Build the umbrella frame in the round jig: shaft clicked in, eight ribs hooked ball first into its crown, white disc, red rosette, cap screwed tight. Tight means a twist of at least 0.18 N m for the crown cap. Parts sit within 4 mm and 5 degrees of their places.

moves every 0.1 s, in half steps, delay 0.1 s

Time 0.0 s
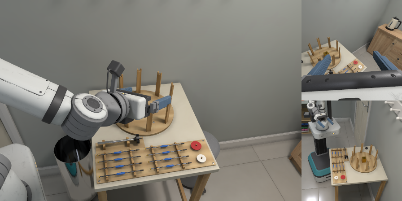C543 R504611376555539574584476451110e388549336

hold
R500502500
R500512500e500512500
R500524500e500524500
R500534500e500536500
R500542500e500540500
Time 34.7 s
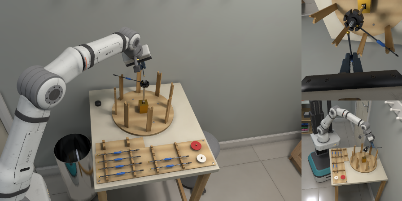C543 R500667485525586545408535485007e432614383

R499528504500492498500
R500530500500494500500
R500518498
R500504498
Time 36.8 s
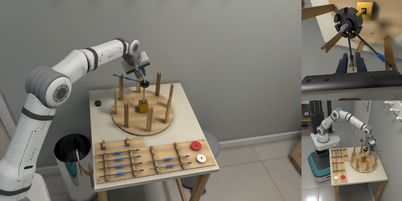C543 R500680487525590537411536474020e434618388

R492466490501504502500
R493446488501510502500
R495436486501516504500
R489440468502524507500
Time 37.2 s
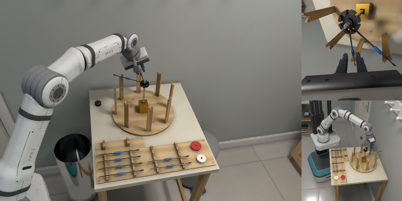C543 R498674485526590536409535477020e433616386

R485450447504532509500
R479462427504536509500
R476474415504536509500
R472482406504536509500
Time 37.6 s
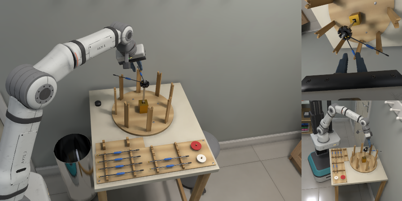C543 R495662472528590532404529502020e428610378

R472486400504536507500
R471492396504536507500
R469496393504538507500
R469500393504538507500
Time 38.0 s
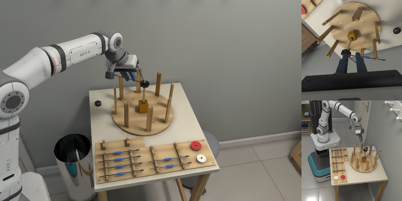C543 R488660450531591528407523529020e418601361

R469504395504536507500
R472512400504536507500
R474520407505538505500
R476530415505538505500
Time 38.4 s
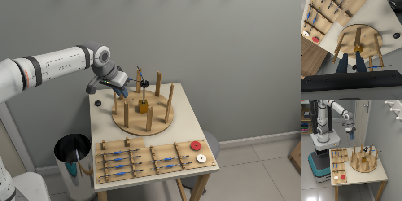C543 R482662428534591523418517555020e407597344

R477538422505538505500
R480548431507536504500
R482558440507536504500
R487568447507538504500
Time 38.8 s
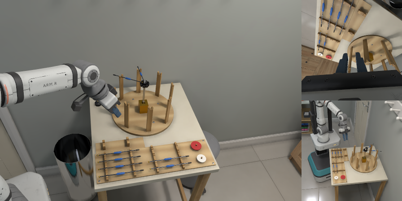C543 R477671412537591518436511576020e398596333

R489578456507538504500
R490588465508536502500
R492596473508536502500
R494598484508534502500
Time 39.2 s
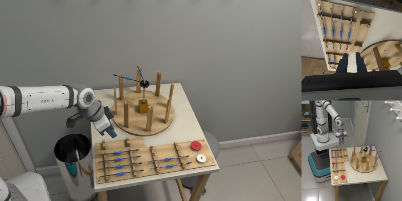C543 R475686403539591514457505590020e397596331

R496592491506530501500
R499570496504522501500
R500544500504514499500
R500520500
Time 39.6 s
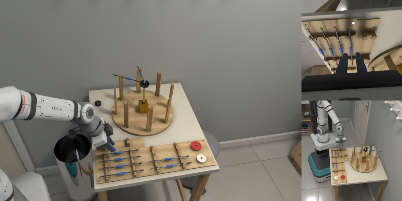C543 R474707401540591509478500598020e403596339

R500506500
hold
hold
R504508499
R508518500
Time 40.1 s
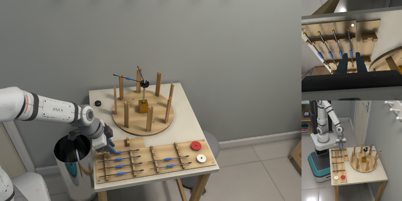C543 R474708401541591509480500598020e404596341

R514528502
R516532502
R512528501
R508520502
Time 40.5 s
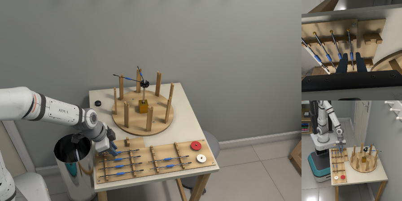C543 R477714401541591509480500598020e409597345

R504510501
hold
hold
R500498500500500502480
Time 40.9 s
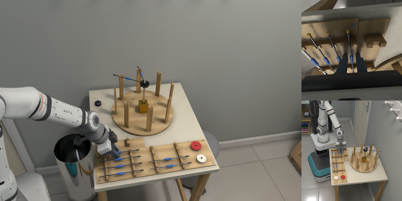C543 R478717401541591509480500598020e411598348

hold
hold
hold
hold
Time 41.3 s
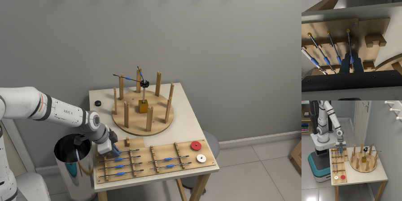C543 R478716401540591509480500598008e411598348

hold
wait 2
R500484500
R500466500
R500440500500496500500
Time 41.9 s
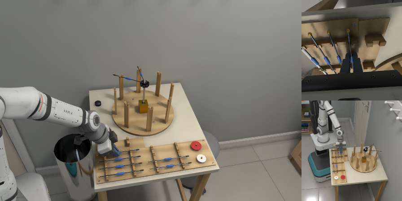C543 R478715401540591509480500598007e410597347

R502420500500492500500
R503404505498488500500
R507398514498484501500
R512400526498480501500
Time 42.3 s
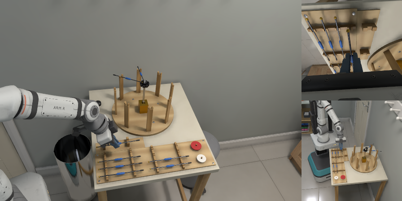C543 R478699402540591511474500597007e402596338

R517406537498478501500
R524416553498478501500
R530428568498478501500
R537444580498478501500
